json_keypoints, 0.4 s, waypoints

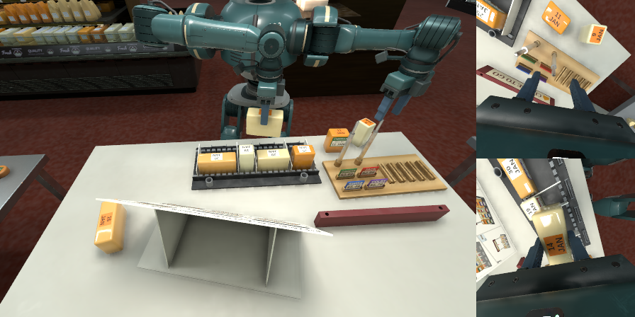R 350 70 212, 1 -1 -100, -100 -4 -1, 45. L 302 421 232, -1 0 -100, -58 81 1, 57. Base. Camera 894 108 595, -67 -15 -73, -20 98 -2
{"right": {"points": [348.7, 71.1, 332.3, 382.1, 71.6, 212.6, 317.3, 69.0, 212.0]}, "left": {"points": [302.3, 420.4, 351.9, 279.2, 452.1, 232.1, 324.1, 389.6, 231.6]}, "base": [0.0, 0.0, 0.000]}

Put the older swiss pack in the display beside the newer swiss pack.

{"right": {"points": [322.6, 99.1, 314.5, 353.4, 105.6, 194.8, 294.4, 90.8, 194.2]}, "left": {"points": [302.0, 420.4, 351.9, 279.0, 452.0, 232.1, 323.9, 389.5, 231.7]}, "base": [0.1, -0.2, 0.000]}
